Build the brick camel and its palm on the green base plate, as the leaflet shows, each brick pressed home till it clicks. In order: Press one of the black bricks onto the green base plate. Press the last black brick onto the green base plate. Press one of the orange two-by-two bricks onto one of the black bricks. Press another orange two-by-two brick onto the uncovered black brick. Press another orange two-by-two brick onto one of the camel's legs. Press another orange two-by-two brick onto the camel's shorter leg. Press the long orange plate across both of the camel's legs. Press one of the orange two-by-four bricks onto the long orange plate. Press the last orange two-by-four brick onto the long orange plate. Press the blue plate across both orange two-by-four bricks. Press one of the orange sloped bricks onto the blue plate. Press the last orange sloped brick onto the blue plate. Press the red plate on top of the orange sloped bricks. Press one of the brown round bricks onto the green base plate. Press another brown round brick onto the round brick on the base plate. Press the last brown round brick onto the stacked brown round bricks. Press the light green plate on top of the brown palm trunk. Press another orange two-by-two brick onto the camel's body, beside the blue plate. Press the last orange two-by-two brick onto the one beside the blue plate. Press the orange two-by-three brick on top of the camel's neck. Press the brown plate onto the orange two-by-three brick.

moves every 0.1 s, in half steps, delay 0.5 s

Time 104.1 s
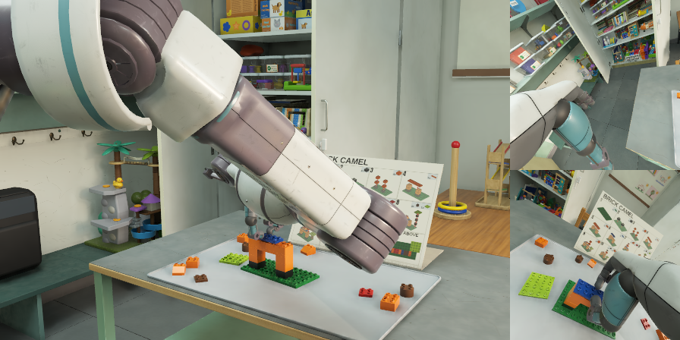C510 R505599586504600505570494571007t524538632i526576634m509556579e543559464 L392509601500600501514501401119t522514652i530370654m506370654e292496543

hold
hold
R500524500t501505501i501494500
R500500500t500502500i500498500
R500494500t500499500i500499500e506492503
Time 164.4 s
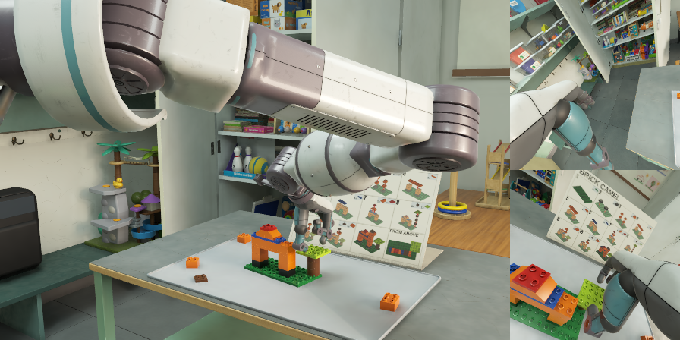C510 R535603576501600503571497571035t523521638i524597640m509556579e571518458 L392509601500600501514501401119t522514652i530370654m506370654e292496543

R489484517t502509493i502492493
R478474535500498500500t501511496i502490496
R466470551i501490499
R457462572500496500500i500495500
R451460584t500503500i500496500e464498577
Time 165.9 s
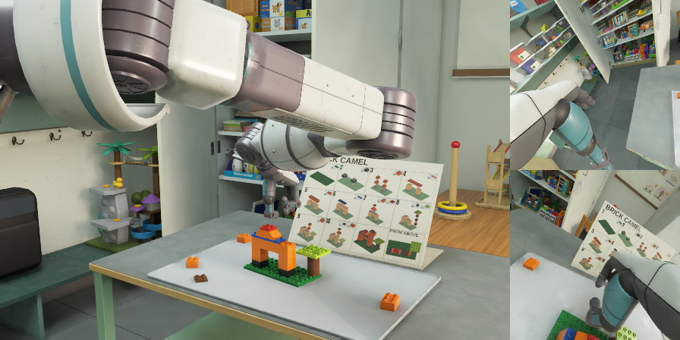C510 R515593609501600502567497574013t524534633i526581635m509555593e553519489 L392509601500600501514501401119t522514652i530370654m506370654e292497543

R449548583502496498500e396522561
R451548580502496498500e390520558
R458548566e397520549
R468544548e414516535
R484536528
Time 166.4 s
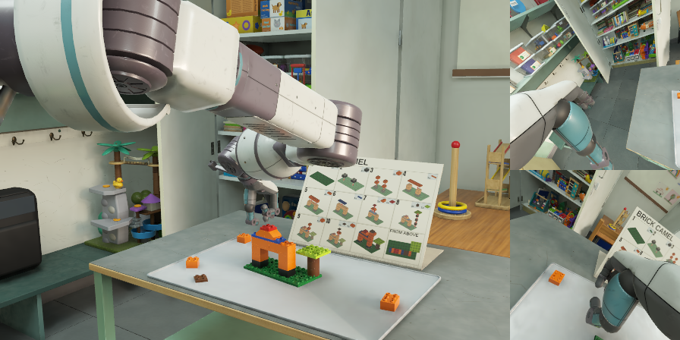C510 R502604631502600502565497576012t524535633i526581635m508555593e533525507 L392509601500600501514501401119t522514652i530370654m506370654e292496543

R494528511
R502518500
hold
hold
hold
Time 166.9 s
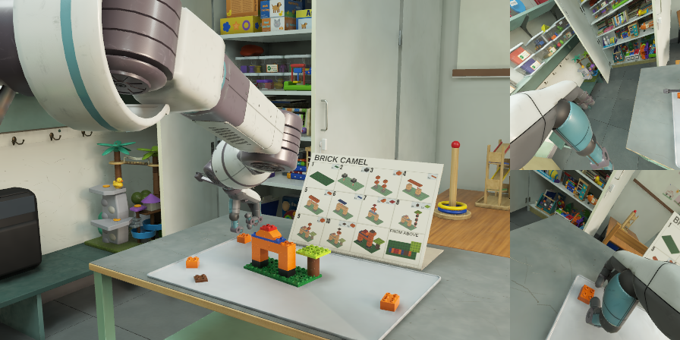C510 R489616651502600502563497578012t524535633i526581635m508555593e503530522 L392509601500600501514501401119t522514652i530370654m506370654e292496543

R500502500500498500500
hold
Rt500503500i500497500
Rt500504500i500495500
Rt500504500
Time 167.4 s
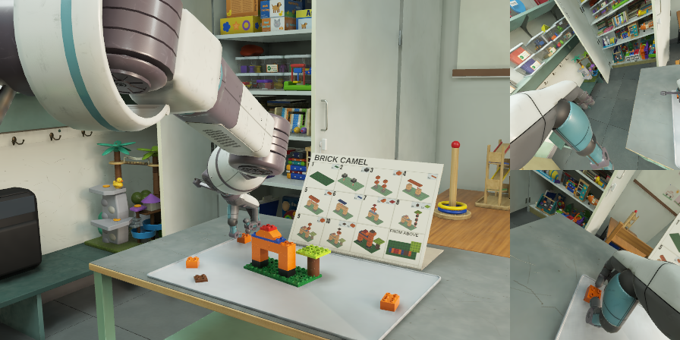C510 R489618651503600503563496578012t524535633i526581635m508555593e502531522 L392509601500600501514501401119t522514652i530370654m506370654e292496543

Rt500503500i501495500
Ri501495500
Rt500497500i500499500
Rt500500498i500498498m501500499
Rt501504497i501496497m501499496
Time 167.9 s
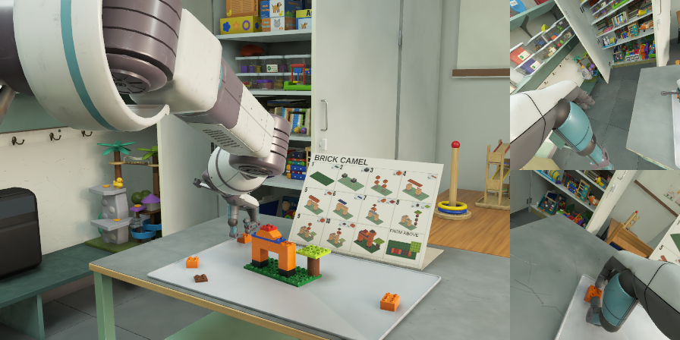C510 R489618651503600503562496578008t524538633i526578635m508555593e502531522 L392509601500600501514501401119t522514652i530370654m506370654e292496543

Rt501508497i501493497
Rm500500496
R500496498m500500496
R501490496500502500500m500500496
R503480490m500500496
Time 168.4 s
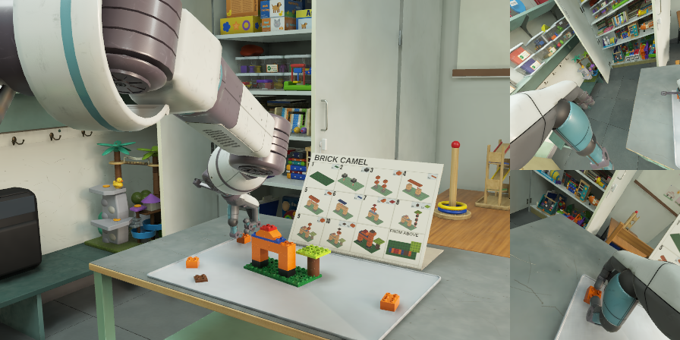C510 R489618651503600503562496578007t524537633i527575635m508555593e502531522 L392509601500600501514501401119t522514652i530370654m506370654e292496543

R510472477502502500500t500507498m500500496
R519462456502502500500
R528454434502504500500m500500496
R533448418502504500500e612480442
R536450410502504502500e611478436
